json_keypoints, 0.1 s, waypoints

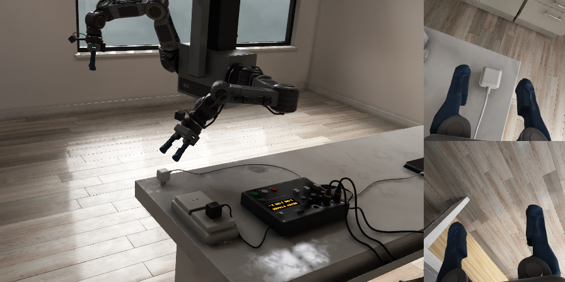R 372 -330 236, 12 4 -99, -47 -88 -9, 72. L 472 298 105, 71 -7 -70, -10 -99 0, 56. Base. Camera 1284 1260 645, -67 -65 -37, -72 69 7
{"right": {"points": [357.1, -334.2, 355.4, 393.2, -289.5, 240.5, 350.3, -370.5, 232.3]}, "left": {"points": [386.7, 306.1, 188.4, 468.5, 260.0, 104.7, 476.2, 335.3, 104.9]}, "base": [0.0, 0.0, 0.000]}

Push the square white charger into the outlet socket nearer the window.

{"right": {"points": [357.4, -334.3, 355.5, 393.5, -289.6, 240.6, 350.6, -370.5, 232.4]}, "left": {"points": [388.6, 307.0, 185.1, 470.0, 260.2, 101.4, 478.3, 334.8, 101.6]}, "base": [-0.1, 0.0, 0.000]}
